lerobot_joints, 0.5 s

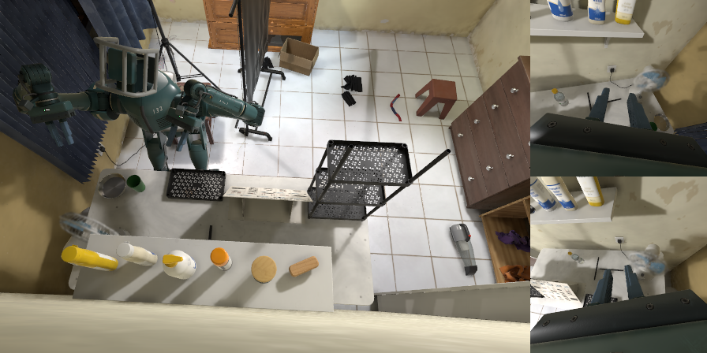R joints 140 25 -71 73 96 -104 40, 434 -108 722, 68 19 -70, 27 -96 0, 22. L joints 129 61 -62 108 102 -90 33, 392 223 646, 76 -37 -54, -44 -90 0, 32. Torso joints 387. Base. Camera 893 544 1582, -39 0 -92, -3 100 2
{"right_j1.pos": 140.3, "right_j2.pos": 24.8, "right_j3.pos": -70.6, "right_j4.pos": 72.9, "right_j5.pos": 96.3, "right_j6.pos": -104.3, "right_j7.pos": 40.2, "right_grip.pos": 20, "left_j1.pos": 128.9, "left_j2.pos": 60.7, "left_j3.pos": -62.0, "left_j4.pos": 108.4, "left_j5.pos": 101.8, "left_j6.pos": -90.1, "left_j7.pos": 32.7, "left_grip.pos": 30, "t1.pos": 386.8, "forward.pos": 0.0, "left.pos": 0.0, "turn_left.pos": 0.0}

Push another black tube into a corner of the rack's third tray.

{"right_j1.pos": 140.4, "right_j2.pos": 24.7, "right_j3.pos": -70.6, "right_j4.pos": 72.8, "right_j5.pos": 96.3, "right_j6.pos": -104.3, "right_j7.pos": 40.2, "right_grip.pos": 20, "left_j1.pos": 128.9, "left_j2.pos": 60.8, "left_j3.pos": -61.9, "left_j4.pos": 108.4, "left_j5.pos": 101.9, "left_j6.pos": -90.1, "left_j7.pos": 32.7, "left_grip.pos": 30, "t1.pos": 386.8, "forward.pos": 2.3, "left.pos": -44.8, "turn_left.pos": 0.1}
